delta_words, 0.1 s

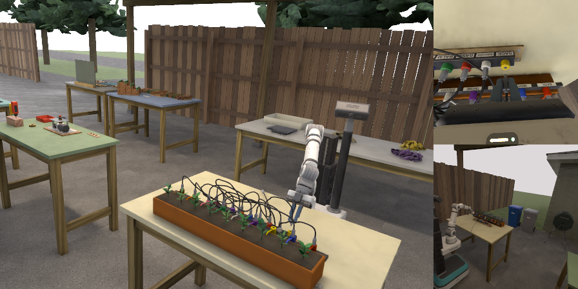R 379 711 1271, -34 81 -48, 82 0 -58, 14. Base. Camera 816, 2 29 96, 100 -6 0

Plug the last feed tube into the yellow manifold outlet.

R left 1 down 14 near 4 tipnear 2 ccw 2 tipleft 1 close 14
